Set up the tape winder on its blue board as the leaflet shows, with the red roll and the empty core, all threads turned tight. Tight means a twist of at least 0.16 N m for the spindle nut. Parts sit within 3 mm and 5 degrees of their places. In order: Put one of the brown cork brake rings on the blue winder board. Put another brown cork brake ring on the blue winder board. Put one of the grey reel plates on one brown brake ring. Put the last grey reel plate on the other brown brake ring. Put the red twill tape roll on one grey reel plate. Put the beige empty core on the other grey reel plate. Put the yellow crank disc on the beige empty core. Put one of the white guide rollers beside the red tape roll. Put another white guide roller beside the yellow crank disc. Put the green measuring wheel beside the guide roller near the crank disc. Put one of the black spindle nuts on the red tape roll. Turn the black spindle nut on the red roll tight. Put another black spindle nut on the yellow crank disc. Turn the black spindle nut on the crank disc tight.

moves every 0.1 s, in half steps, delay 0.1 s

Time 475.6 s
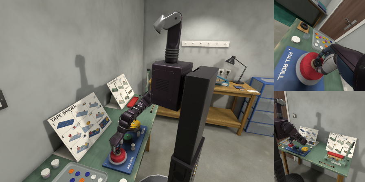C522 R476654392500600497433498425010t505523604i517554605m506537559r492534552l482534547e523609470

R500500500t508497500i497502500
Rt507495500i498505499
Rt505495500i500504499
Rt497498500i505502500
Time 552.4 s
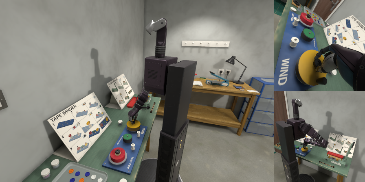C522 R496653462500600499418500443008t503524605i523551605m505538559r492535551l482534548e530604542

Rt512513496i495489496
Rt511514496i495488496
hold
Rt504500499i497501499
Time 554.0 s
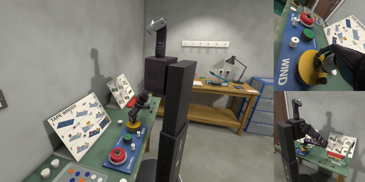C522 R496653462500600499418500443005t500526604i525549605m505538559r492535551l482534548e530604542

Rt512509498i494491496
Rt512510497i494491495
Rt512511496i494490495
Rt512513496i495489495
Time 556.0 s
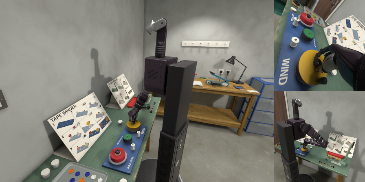C522 R496653462500600499418500443005t501525605i525549605m505538559r492535551l482534548e530604542

Rt511510498i494491496
Rt512511497i494491496
Rt511513496i494490495
Rt511514496
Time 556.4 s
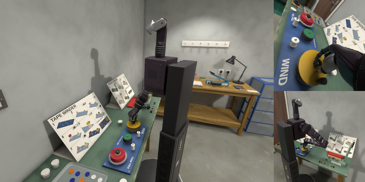C522 R496653462500600499418500443010t506522605i521552605m505538559r492535551l482534548e530604541

Ri496488496
Rt508515495
Rt503500499i497501500
Rt501497499i498504500
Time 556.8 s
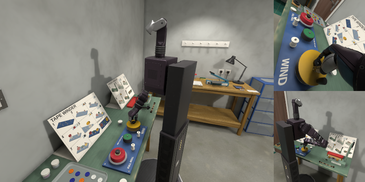C522 R496653462500600499418500443012t513521605i514554605m505538559r492535551l482534548e530604542

Rt499496500i499504500
Rt496498500i504503500
Rt490500500i510500500
Rt486504500i513496500
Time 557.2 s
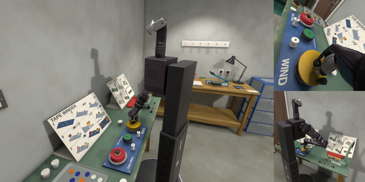C522 R496653462500600499418500443018t513517604i513558606m505538559r492535551l482534548e530604542

Rt487506500i512494500
Rt495508500i505492499
Rt504511499i498489498
Rt510514498i493487496
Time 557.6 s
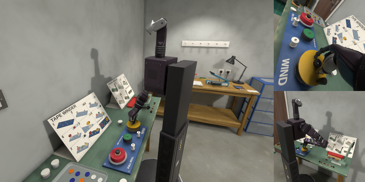C522 R496653462500600499418500443010t498522605i528553605m505538559r492535551l482534548e530604541

Rt512510499i493490497
R499502497
hold
Rt511510498i495491496
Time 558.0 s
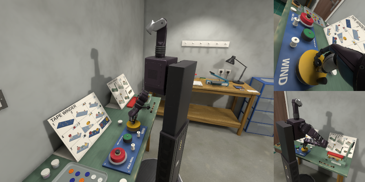C522 R496653462500600499418500443007t502524605i524550605m505538559r492535551l482534548e530604542

Rt511511497i494491496
Rt512512496i494490495
Rt511513496i494490496
Rt510514496i495489496
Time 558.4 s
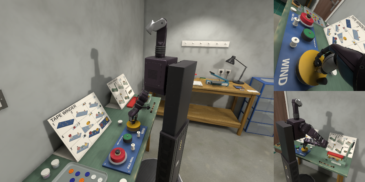C522 R496653462500600499418500443010t506522605i520552605m505538559r492535551l482534548e530604541

Rt509515496
Rt504501500i497501500
Rt501498500i498503500
Rt501496499i499505499
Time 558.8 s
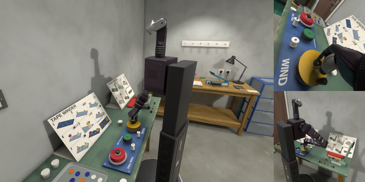C522 R496653462500600499418500443013t514520605i513555605m505538559r492535551l482534548e530604541

Rt498497499i501503499
Rt493499500i507501500
Rt487503500i512497500
Rt486506500i513494500
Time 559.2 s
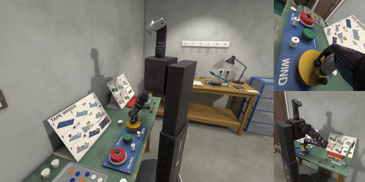C522 R496653462500600499418500443019t512517604i515559605m505538559r492535551l482534548e530604541

Rt491508500i508493500
Rt500510500i500491499
Rt507513499i494488497
Rt510513498i492487496
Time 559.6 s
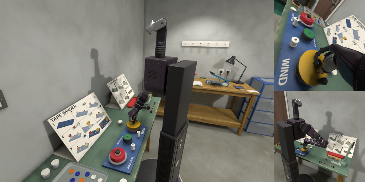C522 R496653462500600499418500443007t499524605i527551605m505538559r492535551l482534548e530604541

Rt511509499i494491497
Rt512509499
Rt512509498i495491496
Rt512510497
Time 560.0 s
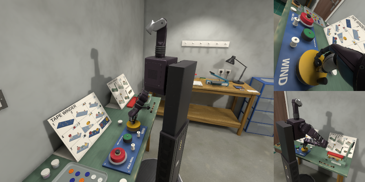C522 R496653462500600499418500443007t502524605i523550605m505538559r492535551l482534548e530604541

Rt512511497i494490496
Rt512512496
Ri495489495
Rt511514496i496488496
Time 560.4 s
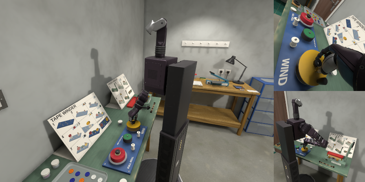C522 R496653461500600499418500443010t506522604i518552605m505538559r492535551l482534548e530604541

hold
Rt507499500i497502500
Rt507496500i498505500
Rt506496500i500505500
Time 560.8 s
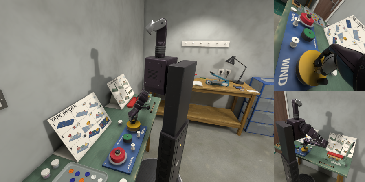C522 R496653461500600499418500443013t508521604i513554605m505538559r492535551l482534548e530604541

Rt498498500i505503500
Rt490501500i511499500
Rt485505500i513495500
Rt489507500i510493500
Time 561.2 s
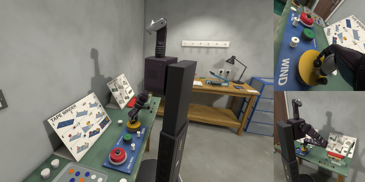C522 R496653462500600499418500443018t509517604i518559606m505538559r492535551l482534548e530604541

Rt496509500i503492499
Rt505512499i496489497
Rt510514498i493487496
Rt512510499
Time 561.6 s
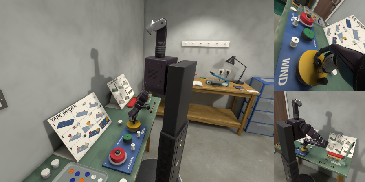C522 R496653462500600500418500443006t499525604i526549605m505538559r492535551l482534548e530604541

hold
Ri494491496
Rt512510498
Rt513510497i493491496
Ri494491496
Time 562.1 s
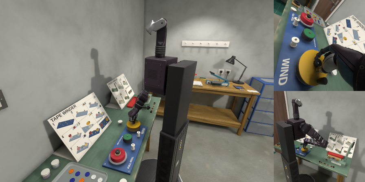C522 R496653462500600499418500443006t501525604i523550605m505538559r492535551l482534548e530604541

Rt515511497i494490496
Ri495489496
Rt511514496i496489496
Rt508500500i496503500
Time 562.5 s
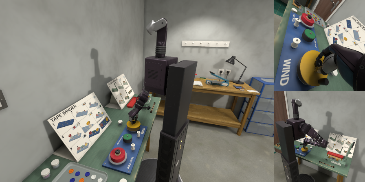C522 R497653461500600499418500442011t507521604i516552605m505538559r492535551l482534548e530604541

Rt508497500i497506500
Rt505496500i497507500
Rt498497500i502504500
Rt491500500i508500500
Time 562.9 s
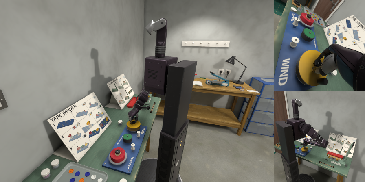C522 R496653462500600499418500443017t514518604i512558605m505538559r492535551l482534548e530604541

Rt486504500i513496500
Rt487506500i513494500
Rt493508500i506493500
Rt502510499i499490498
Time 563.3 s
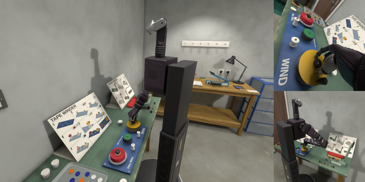C522 R496653462500600499418500443012t500521605i527555605m505538559r492535551l482534548e530604541

Rt508513498i493487496
Rt510513498i493487496
Rt511509499i494491497
Rt511509499
Rt512509498
Ri495491496
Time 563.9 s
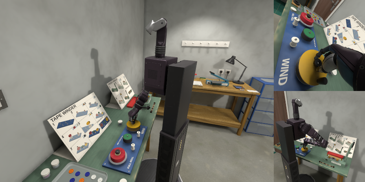C522 R496653462500600499418500443006t501525604i523550605m505538559r492535551l482534548e530604541

Rt512510498i494491496
Rt513510498
Rt514511497i495490495
Ri496490496
hold
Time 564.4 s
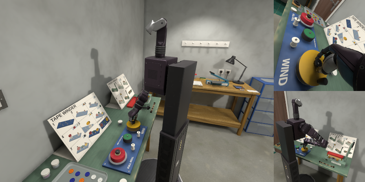C522 R496653461500600499418500443008t501524604i519552605m505538559r492535551l482534548e530604541

Rt510508499i498493498
Rt508499500i499501499
Rt506494501i500506500
hold
